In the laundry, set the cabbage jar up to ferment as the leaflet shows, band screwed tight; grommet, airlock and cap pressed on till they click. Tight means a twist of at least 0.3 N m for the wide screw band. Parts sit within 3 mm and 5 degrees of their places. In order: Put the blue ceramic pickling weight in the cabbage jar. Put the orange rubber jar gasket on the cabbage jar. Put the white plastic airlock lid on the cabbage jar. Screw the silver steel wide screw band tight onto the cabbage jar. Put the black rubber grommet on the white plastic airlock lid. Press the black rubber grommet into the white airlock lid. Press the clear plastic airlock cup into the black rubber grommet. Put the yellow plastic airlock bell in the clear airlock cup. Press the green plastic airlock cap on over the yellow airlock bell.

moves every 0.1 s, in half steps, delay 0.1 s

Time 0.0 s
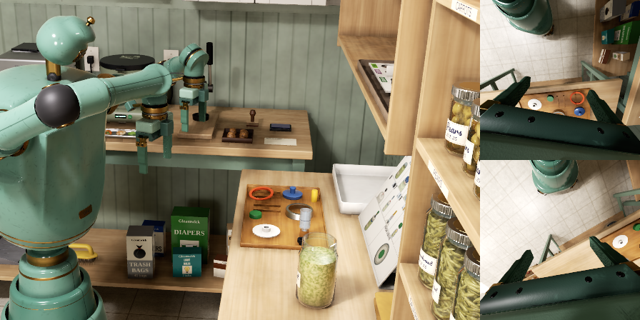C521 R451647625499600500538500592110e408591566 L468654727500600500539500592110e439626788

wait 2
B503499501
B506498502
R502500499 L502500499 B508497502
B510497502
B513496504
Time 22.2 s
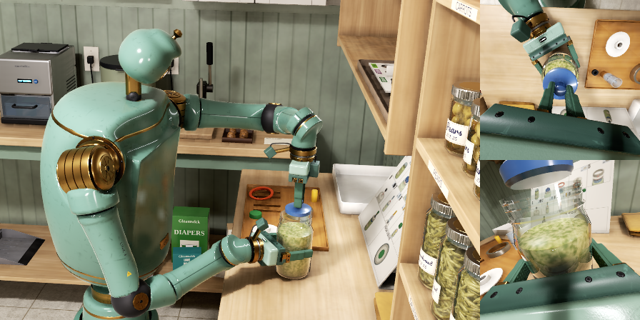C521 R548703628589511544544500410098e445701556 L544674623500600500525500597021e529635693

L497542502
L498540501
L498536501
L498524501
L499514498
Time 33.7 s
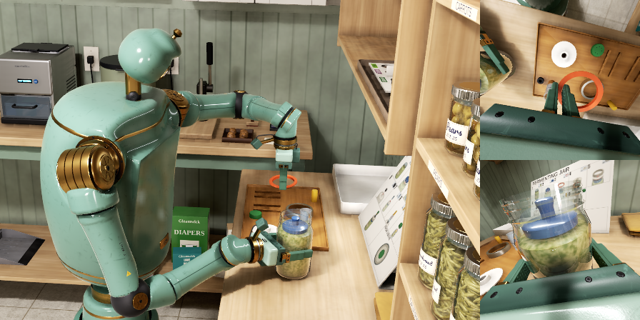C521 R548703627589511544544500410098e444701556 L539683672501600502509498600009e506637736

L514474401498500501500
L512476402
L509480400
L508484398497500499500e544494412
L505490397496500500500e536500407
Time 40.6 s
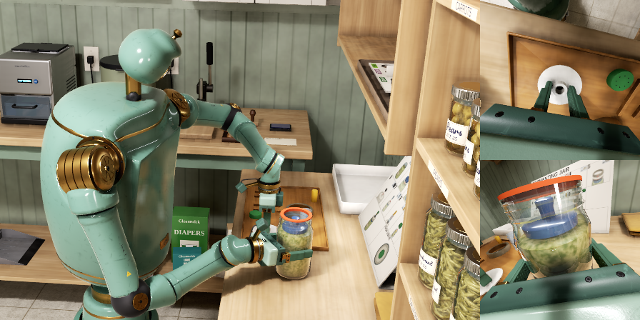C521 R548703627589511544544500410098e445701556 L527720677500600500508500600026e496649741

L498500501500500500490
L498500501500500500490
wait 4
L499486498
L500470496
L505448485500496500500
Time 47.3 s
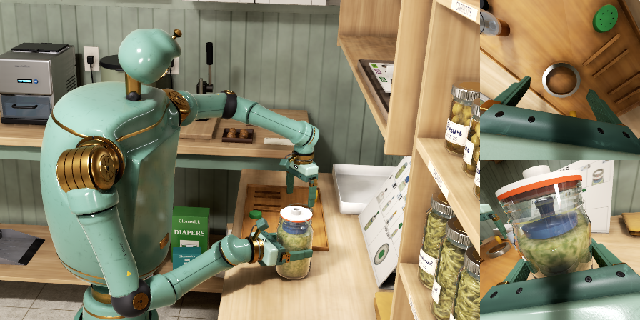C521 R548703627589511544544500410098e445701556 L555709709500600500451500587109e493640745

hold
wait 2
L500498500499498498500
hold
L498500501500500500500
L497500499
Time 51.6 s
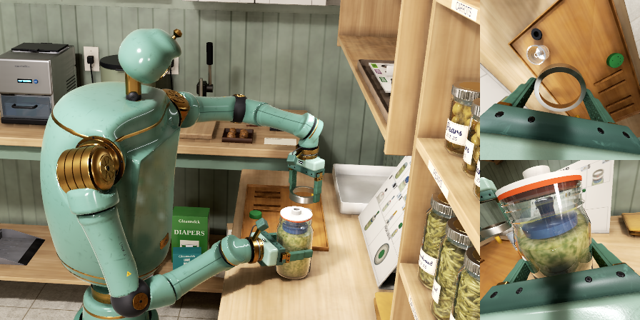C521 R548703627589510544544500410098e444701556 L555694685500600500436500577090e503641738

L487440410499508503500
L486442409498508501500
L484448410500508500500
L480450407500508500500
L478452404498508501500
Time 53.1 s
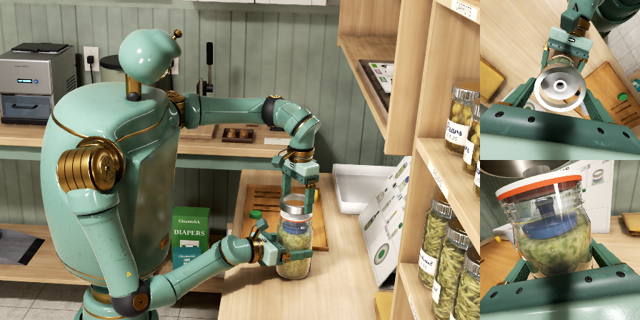C521 R548703627589511544544500410098e445701556 L543673623500600500450500587090e530629694

hold
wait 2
L499508503
L499518503
L501524502
L500526500
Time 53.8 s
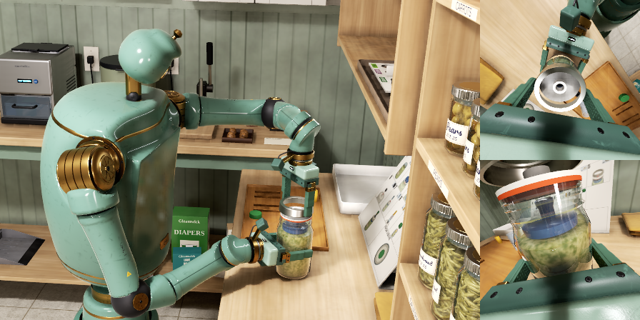C521 R548703627589511544544500410098e445701556 L543676623500600500450500587090e530630695

L498524501
L498516501
L498508501
hold
hold
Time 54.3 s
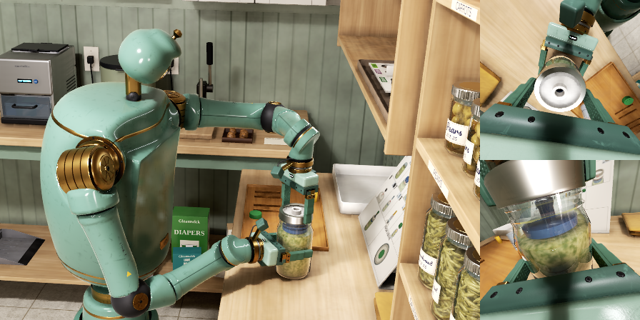C521 R548703627589511544544500410098e445701556 L543681623500600500450500587090e529634695

L500500500500520500500
L500500500500546500500
L500500500499574498500e497528495
L500500500499594498500
L500500500499602498500
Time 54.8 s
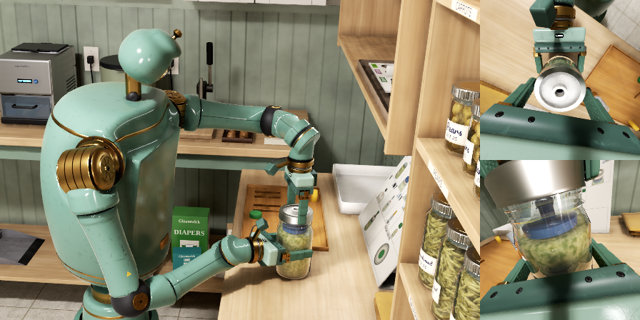C521 R548703627589511544544500410098e444701556 L543681623500600500489500599090e529637695

L500502500499602498500e496536489
L500502500499602498500
L500502500499602498500e493536488
L500502500499604498500
L500502500499604498500e497516495
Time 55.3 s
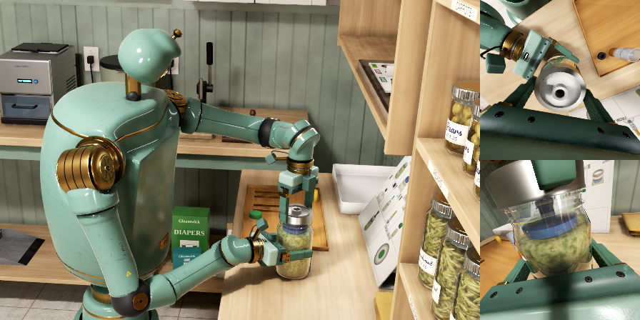C521 R548703627589511544544500410098e444701556 L543681623500600500576500565090e528645692

L500502500499604498500e500502500
L500502500500602500500e500498500
L500502500500602500500e500500500
L500502500499602498500e500502500
L500502500499602498500e500504500
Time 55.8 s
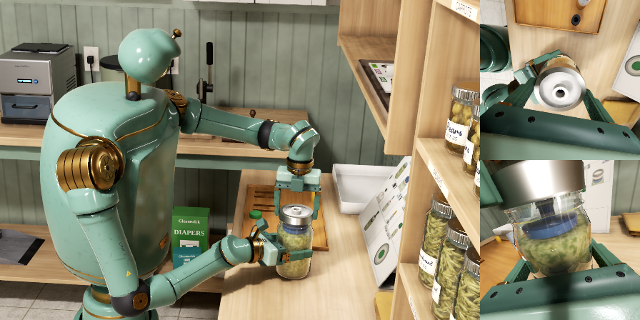C521 R548703627589511544544500410098e445701556 L543681623500600500593500464090e527647692

L500502500499602498500e498504501
L500502500499602498500e498504501
L500502500497604499500e498504501
L500502500497604499500e498506501
L500502500497602499500e498508501
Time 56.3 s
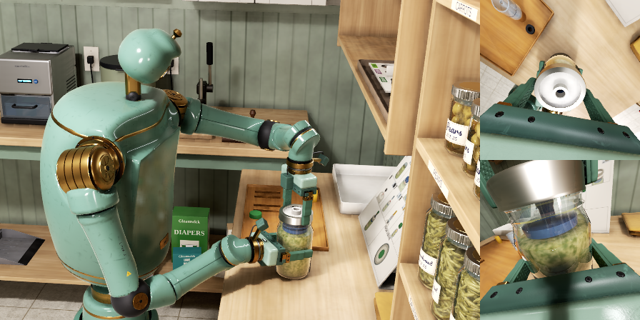C521 R548703627589511544544500410098e445701556 L543681623500600501532501405090e527647691

L500502500497604499500e498506501
L500502500497600499500e498506504
L500502500497586499500
L500502500497564499500e498506504
L500500500497538499500
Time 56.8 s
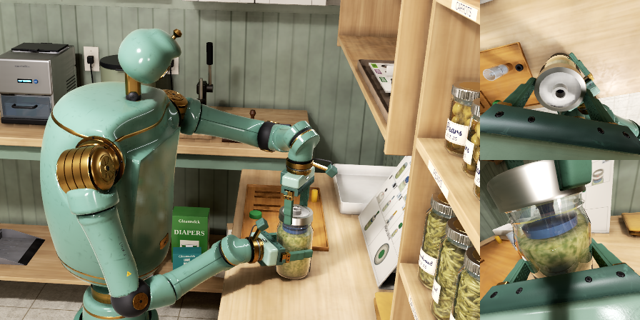C521 R548703627589511544544500410098e445701556 L543682623500600501447501415090e527648691

L500500500498514501514
hold
hold
hold
L497498499499496498500
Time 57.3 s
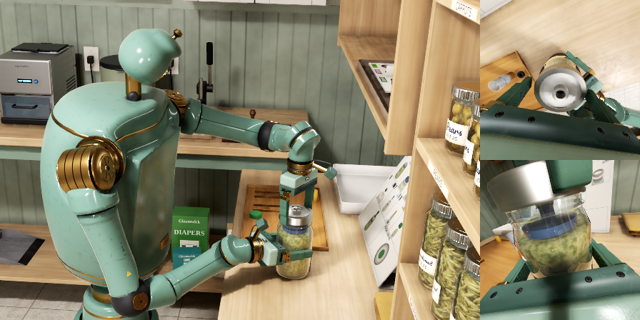C521 R548703627589511544544500410098e444701556 L543682623500600501438500421104e527648691

L497500499500478500500
L498500501500454500500
L498498501500426500500
L498498501500406500500
L500498500500398500500e505472509
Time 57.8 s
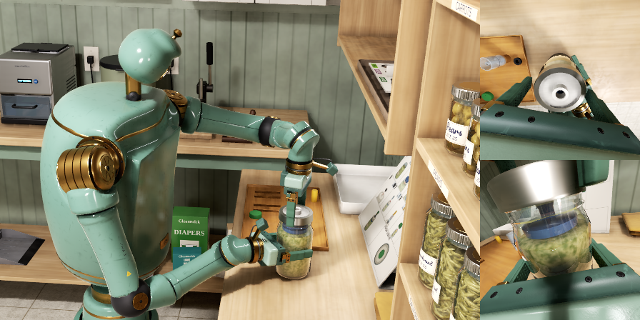C521 R548703627589511544544500410098e444701556 L543682623500600500477500403104e528645693

L500498500500398500500
L497498499498398501500
L497498499498396501500
L498498501501396502500
L500498500501396502500e503472501
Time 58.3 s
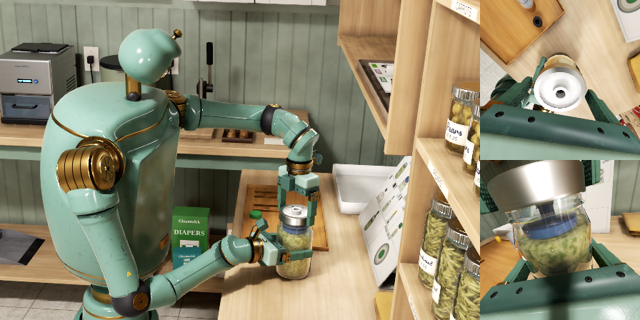C521 R548703627589511544544500410098e445701556 L543682623500600500567500426104e529636695

L499498498501396502500
L498498501501396502500
L498498501500398500500
L497498499500398500500
L497498499501396502500
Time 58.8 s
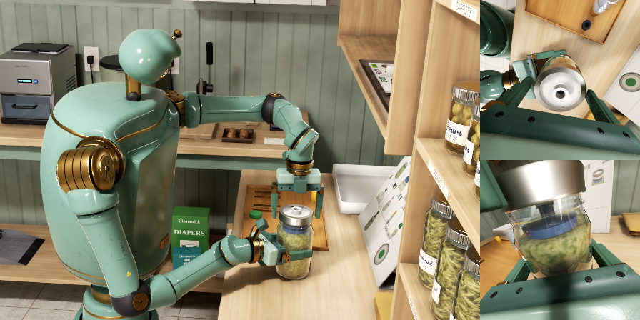C521 R548703627589511544544500410098e445701556 L543682623500600500599500515104e530627696

L500498500499398503500e499478498
L500498500498396501500
L498498501500396500500
L497498499501398502500
L497498499501400502500
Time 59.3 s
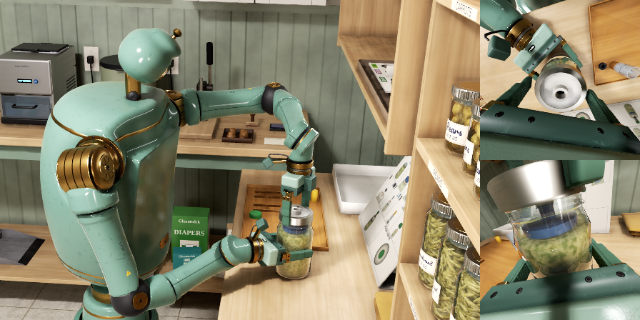C521 R548703627589510544544500410098e444701556 L543682623500600500542500591104e529620695

L498498501500414500500
L498498501500434500500
L497498499500464500500
L499498498500488500500
hold
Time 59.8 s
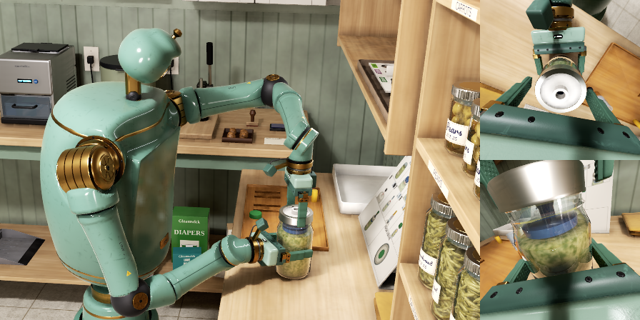C521 R548703627589511544544500410098e444701556 L543682623500600500484500599104e529613694

hold
hold
L498498501500502500494
hold
L498500501500500500500
L498500501500500500494
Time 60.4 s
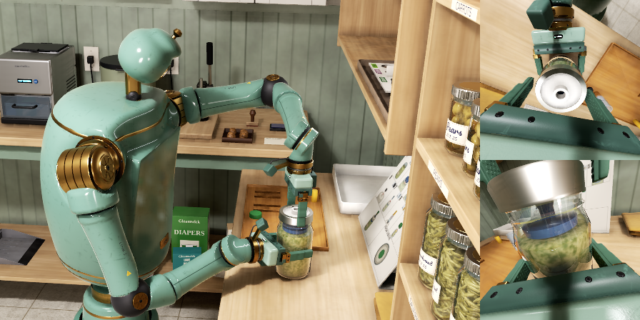C521 R548703627589511544544500410098e444701556 L543682623500600500484500599098e529613694

hold
L499498498500500500494
hold
L499498498498500501494
L499498498499510498500
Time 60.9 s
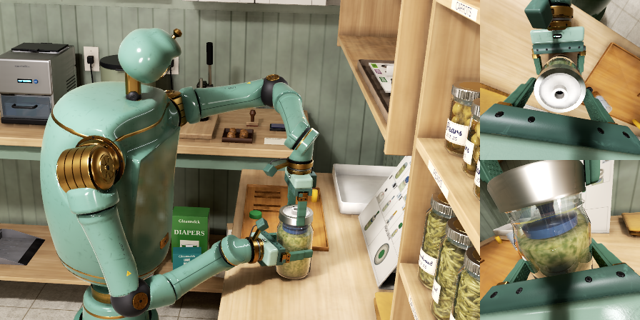C521 R548703627589511544544500410098e444701556 L543682624500600501484499599090e529614694

L499498498499530498494
L499498498497556499500
L499498498497580499500
L499498498499594498500
L499498498499598498500
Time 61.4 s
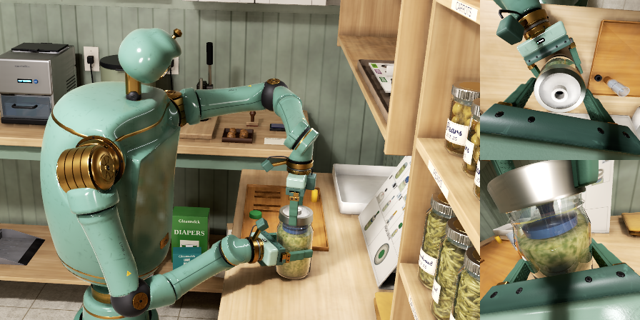C521 R548703627589511544544500410098e444701556 L543682624500600501532499595090e529617695

L499498498497600499500
L499498498497600499500e502538503
L499498498499600498500
L499498498499598498500
L499498498497600499500
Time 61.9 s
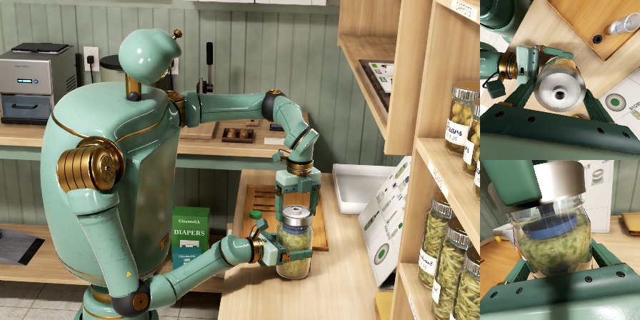C521 R548703627589511544544500410098e444701556 L543682624500600501595500531090e530625696

L499498498497600499500
L499498498499600498500
L499500498499598498500
L499500498499600498500
L497500499499600498500e497536495
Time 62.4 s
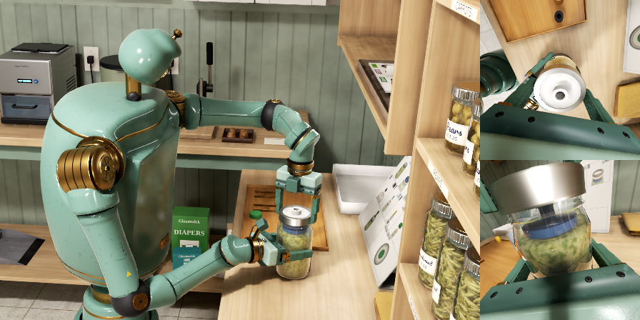C521 R548703627589511544544500410098e444701556 L543682623499600501582501443090e529632695

L497500499497600499500
L497500499497600499500
L497500499497590499500
L497500499497574499500
L497500499497562499500
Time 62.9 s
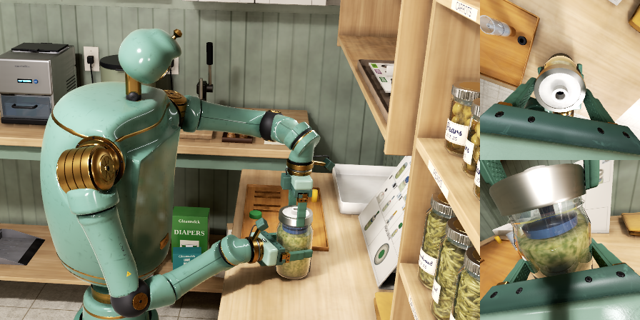C521 R548703627589511544544500410098e444701556 L543682623500600501508501400090e529640694

L498500501497556499500
L498500501497554499500e495526499
L498500501497554499500
L498500501498556501500
L498500501500556500500
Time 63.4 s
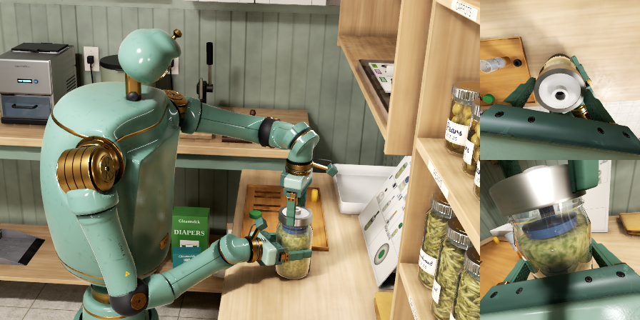C521 R548703627590511542542500409098e443702558 L543682623500600500460500408091e528645693

L498500501500544500500
L497500502500524500500
hold
hold
hold
L497500502501506502514
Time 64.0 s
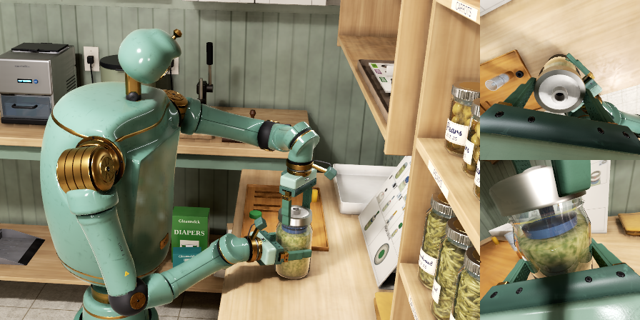C521 R548703627591511541541499409098e443702558 L543682623501600500441500419090e527647692

hold
hold
hold
L498492501
L498480501
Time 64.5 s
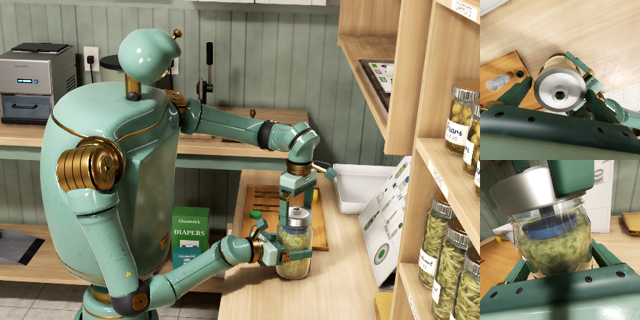C521 R548703628589511544544500410098e444701556 L543682623500600500439500421104e527647692

L499470503500496500500
L500460504500484500500
L500464507500474500500
L499474510500468500500
L501482513500466500500
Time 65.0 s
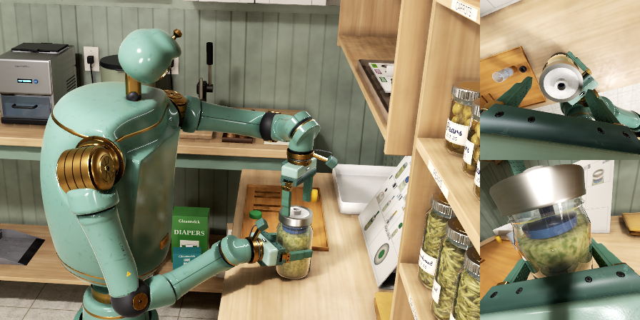C521 R548703628589510544545500410098e444701556 L543675624500600500448500415104e529640693

L504486519500464500500e498484517
L501488522500464500500e497486523
L501488525500464500500e496484525
L503490526500466500497
L505492529501464502500
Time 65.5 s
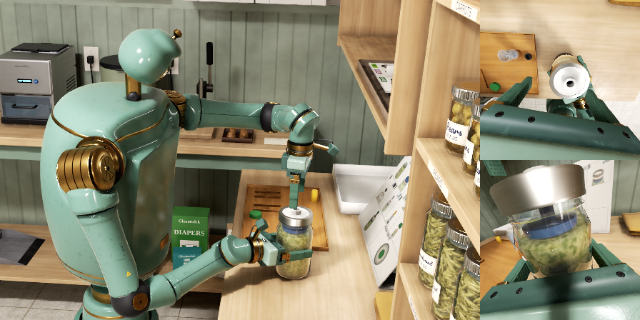C521 R548703628589510544544500410098e444701556 L544671629500600500479500402104e528635699

L505496532501464502494
L506498534500464500500
L508502533500464500494
L508506533500466500500
L508510533500466500494
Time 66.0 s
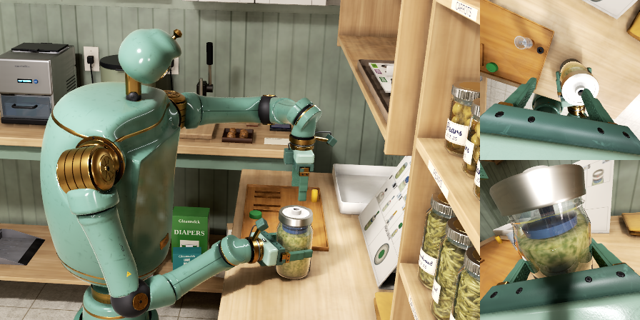C521 R548703627589510544544500410098e444701556 L546671638500600500513500401089e526631707

L509514534500464500500
L509518532500464500494
L507522528500466500500
L509528527500464500494
L508532525500464500500
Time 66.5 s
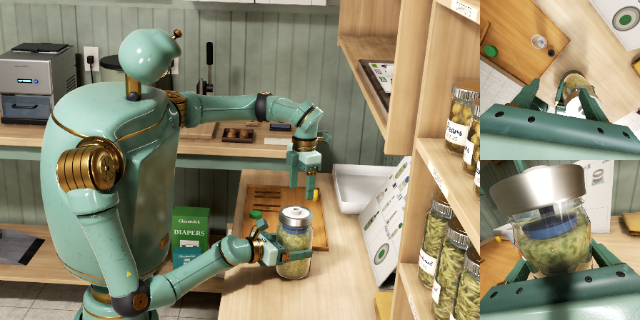C521 R548703627589511544544500410098e444701556 L549675647500600500545500411077e523632715

L509534523501464502494
L508536521500464500500
L506538518500464500494
L506540518500466500500
L505540516500466500494
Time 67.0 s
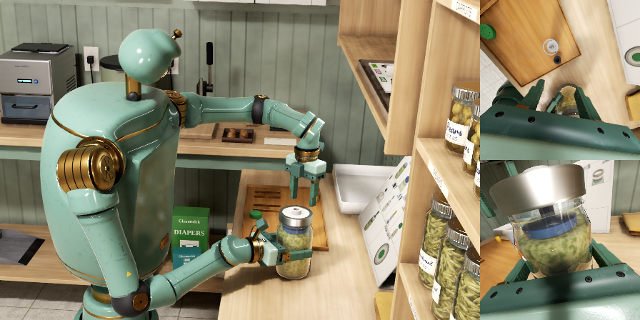C521 R548703627589511544544500410098e445701556 L551685653500600500573500431059e520636719

L505544516502464499500
L505544516502464499494
L504544514500464500500
L503546512500464500496
L503548512500466500500
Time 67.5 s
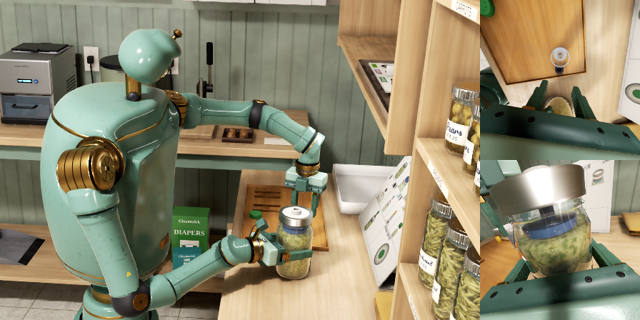C521 R548703627589511544544500410098e445701556 L552697657500600500591500459047e518641721

L502544511500474500500
L501534506499486498500
L499520503
L498508501
hold
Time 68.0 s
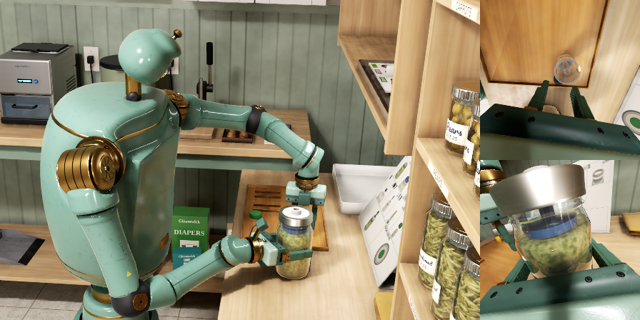C521 R548703627589511544544500410098e444701556 L553708659500600500598500478043e516645722

hold
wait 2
L498510501500496500500
L497524499500492500500
L497538499500488500500
L496546500500488500500
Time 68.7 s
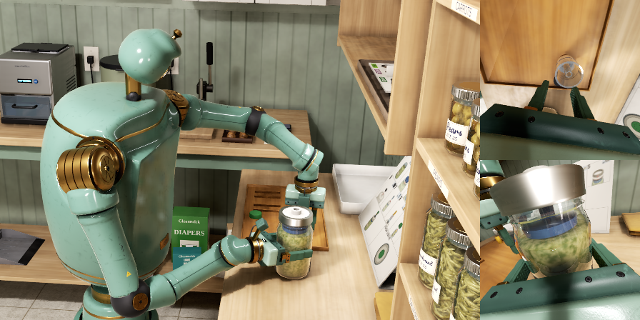C521 R548703627589510544544500410098e444701556 L553711659500600500598500481043e516646722

L498538501500492500500
L498524501
L498510501
hold
hold
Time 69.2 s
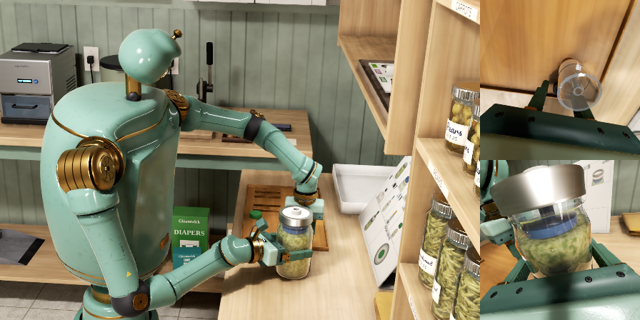C521 R548703627589510544544500410098e444701556 L552719659500600500599500486043e515650721

L500498500500500500474
hold
hold
hold
hold
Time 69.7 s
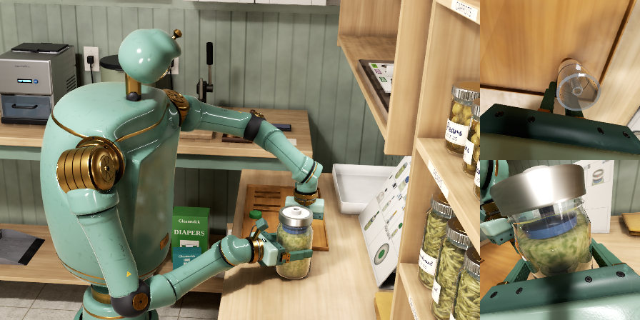C521 R548703627589510544544500410098e444701556 L552719659499600500599501486018e515650721

hold
L499488498
L498470497
L497444488
L497420479500498500500
L493406469500496500500
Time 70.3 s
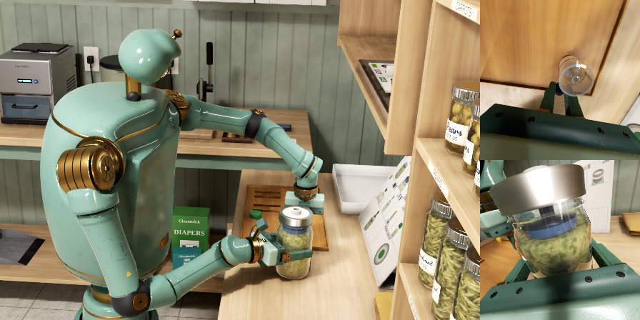C521 R548703627589511544544500410098e444701556 L552713658500600500599500487018e516647721

L493400465
L491398461500496500500
L488398456
L486404453501496502500
L485406446499496503500
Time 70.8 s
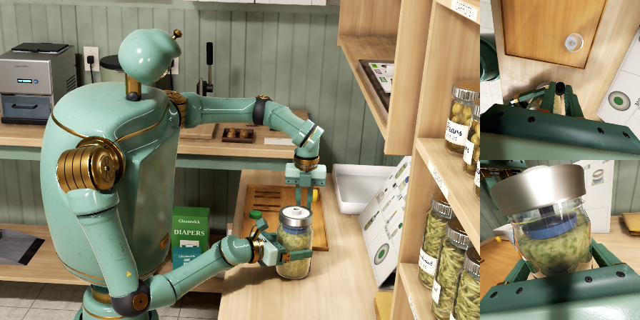C521 R548703627589510544544500410098e444701556 L551686648501600500599499490018e522634716

L482414437499496503500
L476426428500496500500
L475458426500496500500
L477488433500496500500
L486508453e511508459
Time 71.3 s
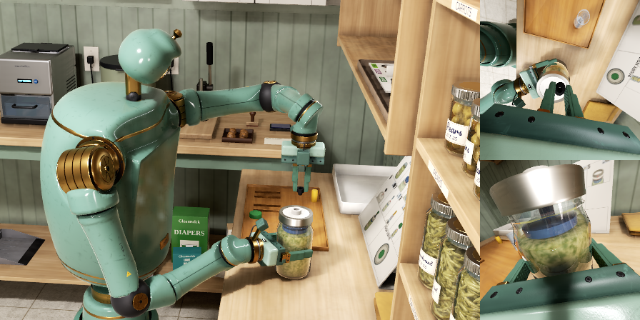C521 R548703627589510544544500410098e445701556 L545666630500600500600500494018e528620701

L491516473
L496514489498500501500
hold
hold
L498498501
